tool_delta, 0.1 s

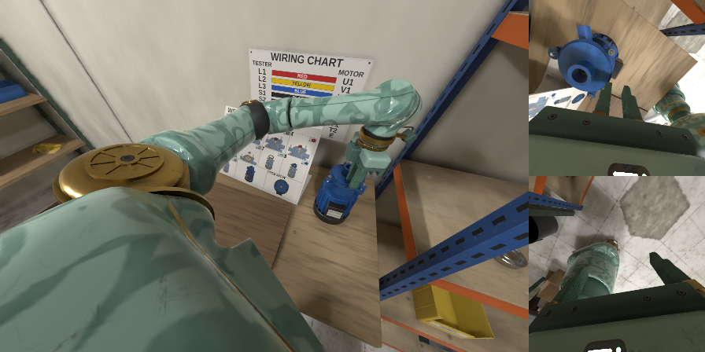R 329 612 -202, 0 100 -1, 47 -1 -88, 110. L 244 358 329, -1 100 -1, -8 -1 -100, 19. Base. Head 55 46. Camera 599, 0 72 69, 100 0 0

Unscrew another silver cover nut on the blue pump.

R500500500 L522493498501500536500 B500500500
